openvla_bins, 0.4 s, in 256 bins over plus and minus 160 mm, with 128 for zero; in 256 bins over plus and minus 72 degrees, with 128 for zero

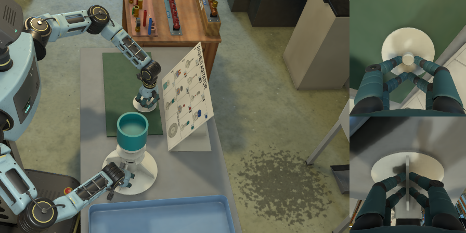R -204 243 1634, 5 19 98, -94 -33 11, 1, tips 19 -9 130, 19 8 131, -19 8 131, -19 -9 131. L -127 -60 1908, -12 60 79, 80 -41 43, 18, tips 18 18 130, 19 -17 130, -19 -6 126, -19 6 126. Base. Camera 1516, 12 -60 -79

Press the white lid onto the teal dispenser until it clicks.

128 128 128 128 128 128 0 128 128 128 128 128 128 128 128 128 128 128 128 129 124 123 128 128 128 7 128 125 127 128 131 127 128 129 129 128 126 129 128 128 128
